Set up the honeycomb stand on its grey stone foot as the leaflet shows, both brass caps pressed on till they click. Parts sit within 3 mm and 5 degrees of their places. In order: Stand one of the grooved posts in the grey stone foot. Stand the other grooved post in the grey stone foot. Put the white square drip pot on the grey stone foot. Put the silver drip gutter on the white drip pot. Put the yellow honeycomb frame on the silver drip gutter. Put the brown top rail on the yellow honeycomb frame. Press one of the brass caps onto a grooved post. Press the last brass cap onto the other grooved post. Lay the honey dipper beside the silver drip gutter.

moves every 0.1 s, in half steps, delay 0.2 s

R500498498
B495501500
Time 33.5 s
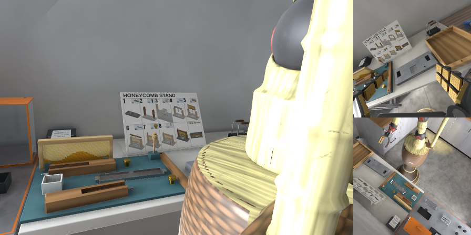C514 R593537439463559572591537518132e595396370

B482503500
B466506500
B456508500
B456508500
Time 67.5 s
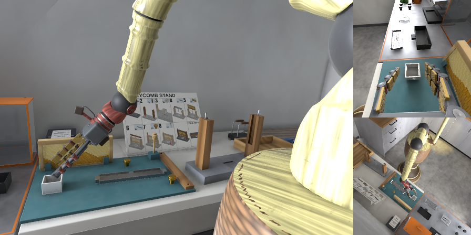C514 R418580417435571473462500593076e501442393

hold
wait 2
R504496500
hold
hold
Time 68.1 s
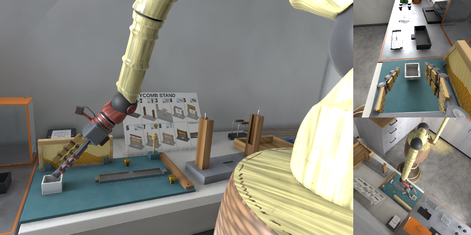C514 R418581417435571474462500593076e501442393

hold
R500508498
R496520496
R492530494
R488532494
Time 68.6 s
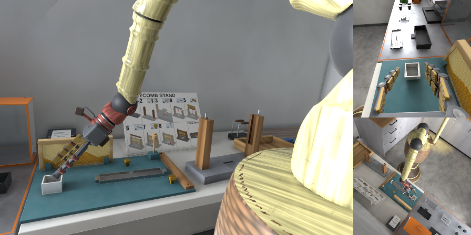C514 R418582417435571474462500593076e500442393

R490530492
R494520496
R500508496
hold
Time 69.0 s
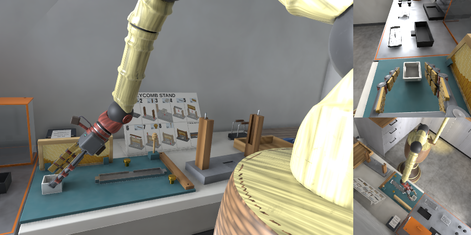C514 R415589416435571473462500593076e498449393

Re488504516
R504496500500500500460
R502498500500500500460
R502498500500500500460
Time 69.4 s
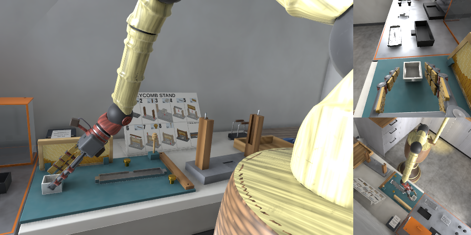C514 R415590416435571474462500593076e497450394

hold
hold
R504496498500500502460
R504496498500500502460
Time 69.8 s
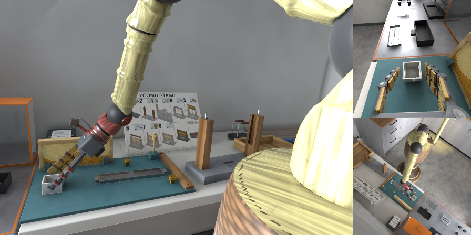C514 R414590416435571474462500593071e497450394

R504496500500500500460
R502496500500500500490
R502496500500500500490
R502496498500500500490
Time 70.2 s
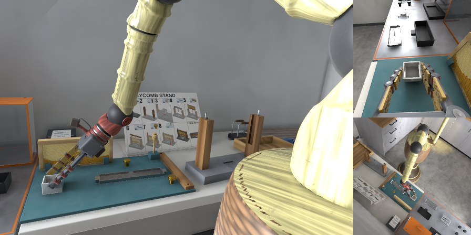C514 R415590416435571474462500593053e497450394

hold
hold
R504496500
hold
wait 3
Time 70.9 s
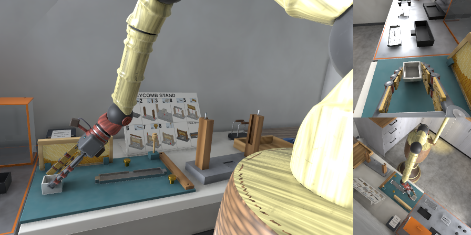C514 R415590416435571474462500593053e497450394

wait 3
R504478498
R506462498
R516454500
R532458498
R558458499
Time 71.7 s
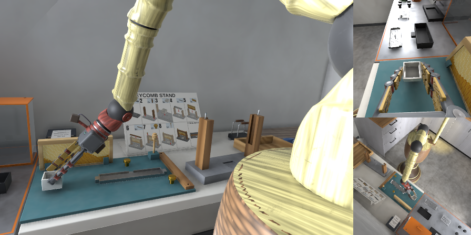C514 R415585416435571474462499593053e498447393

R582458499
R596458497498502500500
R604462495498508500500
R606466495498516500500
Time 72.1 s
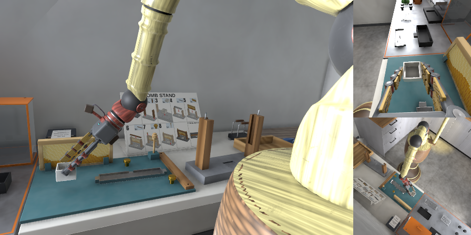C514 R428577416435571474463499593053e505437393

R606470495498522500500
R606474497500528500500
R606476499500530500500
R608478499498532500500
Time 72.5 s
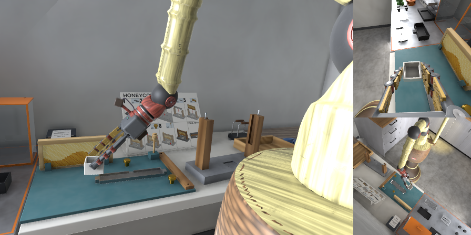C514 R450571415431571483476500597053e518426392

R608480501498532500500
R608482501500532500500
R608484503500532500500
R610486507500534500500
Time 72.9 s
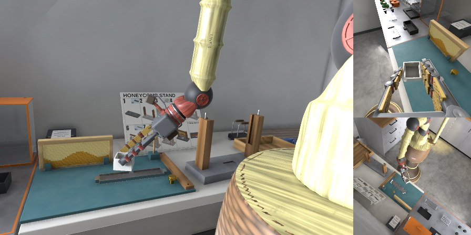C514 R473567415429570499499500600053e533418388

R610488509500534500500
R608490511500534498500
R608492515500534498500
R608494519500534500500
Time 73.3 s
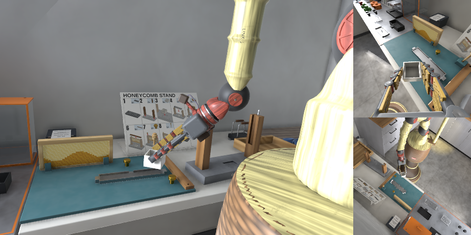C514 R496564417430569516523500597053e548414385

R610498523500534500500
R608500529500534498500
R606502533498534498500
R602504539498534498500
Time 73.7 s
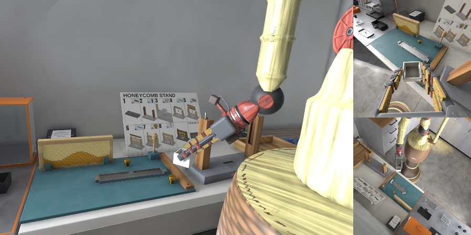C514 R519564421436569533546500589053e562412382

R600508545500536498500
R596510553500536498500
R593514559500536498500
R587516567500536498500
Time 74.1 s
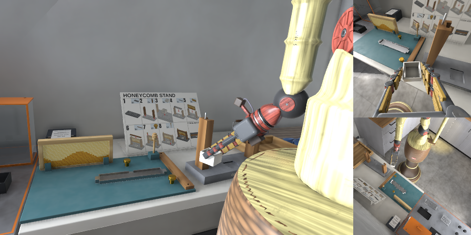C514 R540565430446570547566501575053e574413382

R579520573500536498500
R569522581500532498500
R559524587502526498500
R547524590502516498500
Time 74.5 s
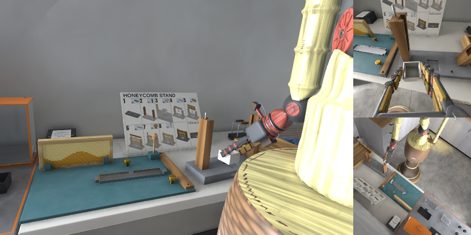C514 R558570444459570558582501557053e581417384

R535526586502508498500
R523522572500504500500
R513520554
R506520528
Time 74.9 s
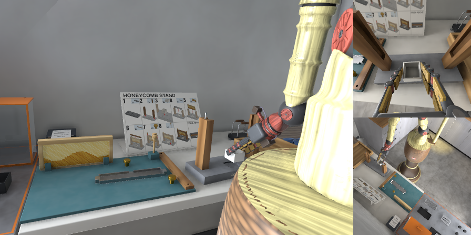C514 R567576463465570562587500549053e584425392

R502522508
R500514498
hold
hold
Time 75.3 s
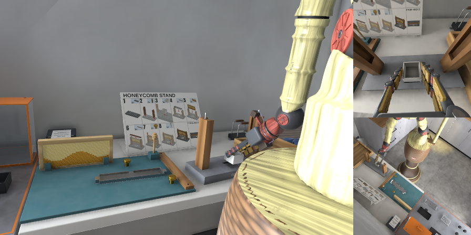C514 R568581468465570562588501548053e585431397

hold
hold
R498496496
R496496496
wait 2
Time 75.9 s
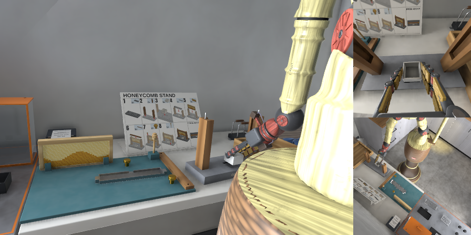C514 R568581468465570562588501548053e585432397

hold
R500502498506500498500
R498506498512502494500
R498508494512502494500
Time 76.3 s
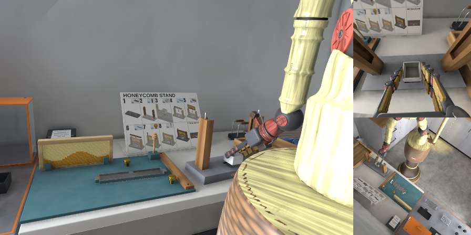C514 R567581468466570562588500548053e584432397

R498504494510500496500
R500502496
R502504496502500500500
R502500494
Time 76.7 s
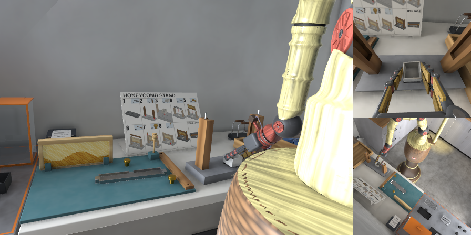C514 R567584468468566568588494548053e583435397

R498498492
R498498494496500502500
R500502498492500502500
R502504500490500502500
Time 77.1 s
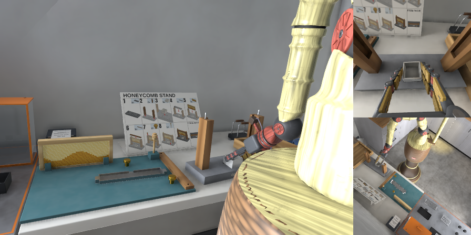C514 R567584467468566568588494547053e584436397

R502502502490502502500
R502500500494500502500
R500500498498500502500
hold
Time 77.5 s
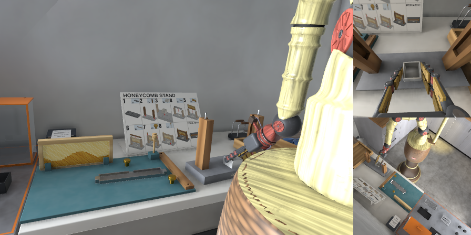C514 R567586468467571563588499547053e584435398

hold
R498498498500500500513
hold
hold
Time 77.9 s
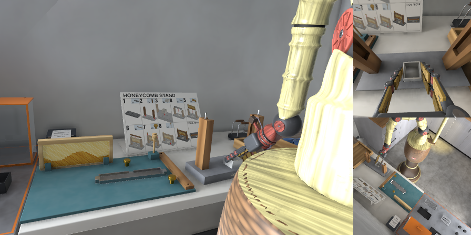C514 R567586468467571563588500547053e584436399

hold
hold
R502496498
R504488492
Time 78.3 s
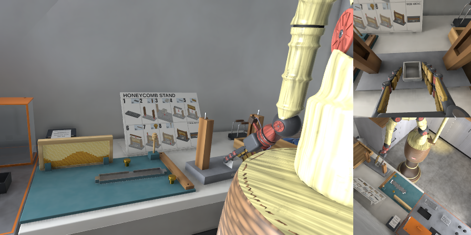C514 R567586468467571562588500547065e584436399

R506474486
R510458476
R512444468
R506442454498496500506
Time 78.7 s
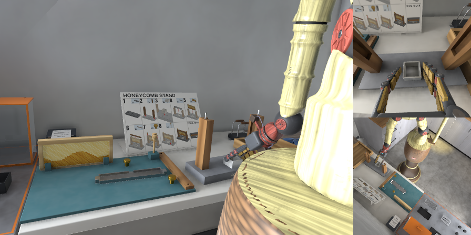C514 R568583467467571562588500547066e584434398

R493448434496490498500
R475460420494482496500
R461470416492472496500
R451478420492466494500
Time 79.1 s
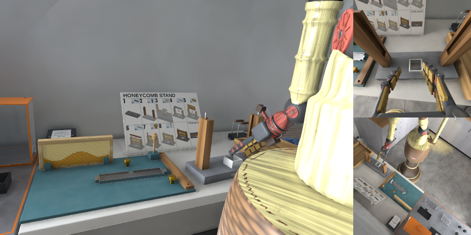C514 R568572456465572560586499551066e585423389

R445484423490464494500
R439486429490464492500
R433488435490464492500
R425492441492464492500
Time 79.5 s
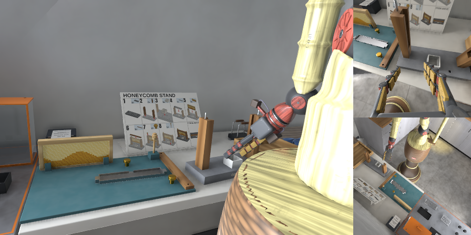C514 R558568440456577546572499569072e582414383

R420494449492464492500
R416496459494466492500
R414498469494466490500
R412500479494464490500
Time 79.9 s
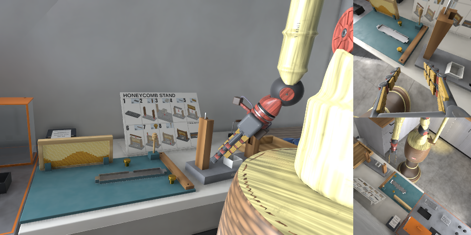C514 R542567429452582530552499585072e574409382

R410500489494464490500
R412502499496466490500
R412504505498466490500
R412504511498466490500
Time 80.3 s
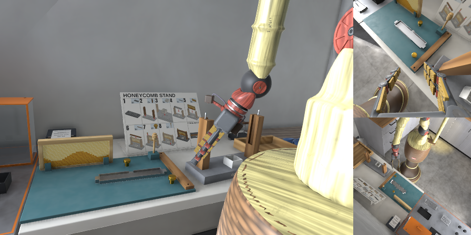C514 R523568425454587515529500596072e560407384

R414506515498466490500
R416508521500466490500
R418510525500466490500
R420510529500468490500
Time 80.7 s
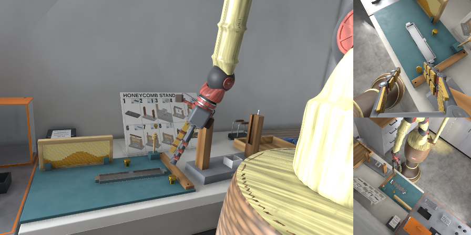C514 R504570429459591502505500600072e546408390

R422514531502468490500
R422520531504466490500
R422524533504466490500
R428532531504472492500
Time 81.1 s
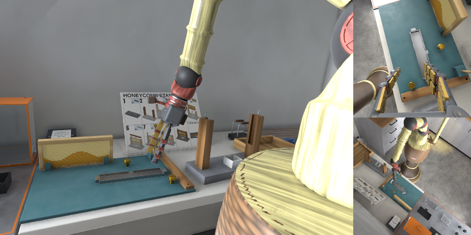C514 R487573436467594493481500598072e532413395

R438544527504482494500
R456546516502492498500
R478540506
R496524500502500502500
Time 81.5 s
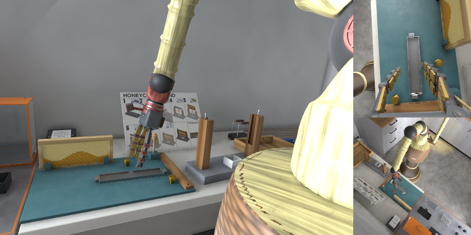C514 R472582442475596490463500593072e519424400

R502510496
hold
hold
hold
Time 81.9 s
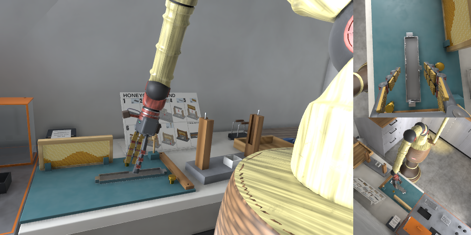C514 R470587443475596490463500593072e516430402

R500510498
R500520498500500498500
R500526498
R500522498
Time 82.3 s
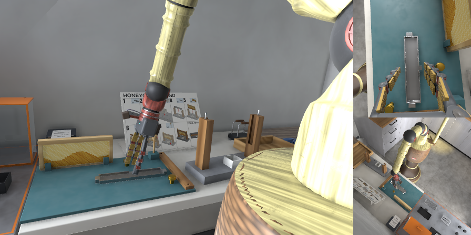C514 R470589443475596490463500593072e516430403

R500512496
hold
hold
R502496498500500500460
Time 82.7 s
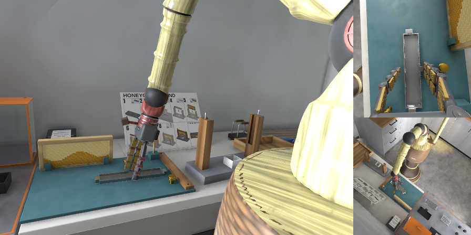C514 R470593443476596490463500593072e514434404

R502496498500500500460
R500498500500500500460
hold
R502496498502500502460
